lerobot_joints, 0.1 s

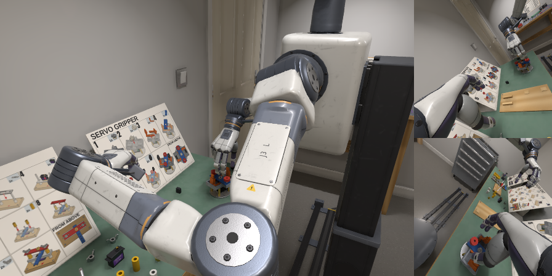R joints 42 38 -74 128 56 -61 -6, 308 3 118, -1 2 -100, 4 100 2, 60, tips 15 10 124, 23 85 126, 6 84 125, -10 40 66, -21 39 59. L joints -25 64 25 108 122 -66 -69, 409 360 222, 18 -36 -92, -40 82 -40, 75, tips 15 -4 125, 24 -92 126, 6 -95 125, -10 -41 66, -22 -39 60. Torso joints 826. Base. Camera -71 757 596, 48 -78 -39, -86 -52 -1
{"right_j1.pos": 41.7, "right_j2.pos": 38.0, "right_j3.pos": -74.3, "right_j4.pos": 128.4, "right_j5.pos": 55.6, "right_j6.pos": -61.1, "right_j7.pos": -6.5, "right_grip.pos": 62, "right_thumb_x.pos": 15.1, "right_thumb_y.pos": 10.2, "right_thumb_z.pos": 124.4, "right_index_x.pos": 23.4, "right_index_y.pos": 85.0, "right_index_z.pos": 125.6, "right_middle_x.pos": 6.3, "right_middle_y.pos": 84.4, "right_middle_z.pos": 125.2, "right_ring_x.pos": -9.8, "right_ring_y.pos": 40.1, "right_ring_z.pos": 65.9, "right_little_x.pos": -21.5, "right_little_y.pos": 39.2, "right_little_z.pos": 59.4, "left_j1.pos": -25.3, "left_j2.pos": 64.0, "left_j3.pos": 25.1, "left_j4.pos": 107.5, "left_j5.pos": 121.8, "left_j6.pos": -65.6, "left_j7.pos": -69.5, "left_grip.pos": 78, "left_thumb_x.pos": 14.8, "left_thumb_y.pos": -4.0, "left_thumb_z.pos": 124.7, "left_index_x.pos": 23.7, "left_index_y.pos": -92.1, "left_index_z.pos": 125.7, "left_middle_x.pos": 6.0, "left_middle_y.pos": -95.1, "left_middle_z.pos": 125.4, "left_ring_x.pos": -9.8, "left_ring_y.pos": -40.5, "left_ring_z.pos": 66.3, "left_little_x.pos": -21.5, "left_little_y.pos": -39.2, "left_little_z.pos": 59.6, "t1.pos": 826.4, "forward.pos": 0.0, "left.pos": 0.0, "turn_left.pos": 0.0}

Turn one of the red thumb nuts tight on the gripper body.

{"right_j1.pos": 39.7, "right_j2.pos": 38.8, "right_j3.pos": -72.4, "right_j4.pos": 130.0, "right_j5.pos": 52.4, "right_j6.pos": -62.1, "right_j7.pos": 1.3, "right_grip.pos": 69, "right_thumb_x.pos": 15.2, "right_thumb_y.pos": 6.3, "right_thumb_z.pos": 124.2, "right_index_x.pos": 23.3, "right_index_y.pos": 88.1, "right_index_z.pos": 125.3, "right_middle_x.pos": 6.3, "right_middle_y.pos": 87.4, "right_middle_z.pos": 125.0, "right_ring_x.pos": -9.9, "right_ring_y.pos": 40.5, "right_ring_z.pos": 65.3, "right_little_x.pos": -21.1, "right_little_y.pos": 39.1, "right_little_z.pos": 59.0, "left_j1.pos": -25.3, "left_j2.pos": 64.0, "left_j3.pos": 25.0, "left_j4.pos": 107.5, "left_j5.pos": 121.8, "left_j6.pos": -65.6, "left_j7.pos": -69.5, "left_grip.pos": 57, "left_thumb_x.pos": 14.8, "left_thumb_y.pos": -16.0, "left_thumb_z.pos": 124.7, "left_index_x.pos": 23.7, "left_index_y.pos": -81.1, "left_index_z.pos": 125.7, "left_middle_x.pos": 6.0, "left_middle_y.pos": -83.1, "left_middle_z.pos": 125.4, "left_ring_x.pos": -9.9, "left_ring_y.pos": -40.1, "left_ring_z.pos": 66.4, "left_little_x.pos": -21.3, "left_little_y.pos": -39.3, "left_little_z.pos": 59.5, "t1.pos": 826.4, "forward.pos": 0.0, "left.pos": -0.1, "turn_left.pos": 0.0}
